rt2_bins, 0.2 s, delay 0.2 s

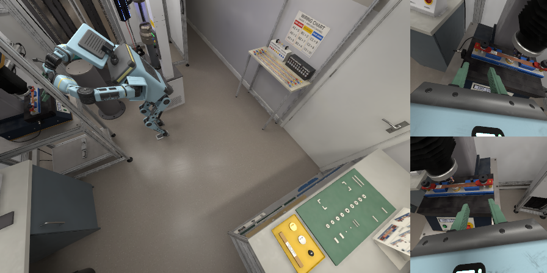R 736 -141 1090, 80 21 -56, 25 -97 1, 44. L 725 91 1089, 82 13 -56, 15 -99 0, 44. Base. Camera -2 1363 1997, -25 -42 -87, -90 44 5

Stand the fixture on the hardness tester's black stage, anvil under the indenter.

1 128 128 128 128 128 128 153 128 128 128 128 128 128 153 128 128 128
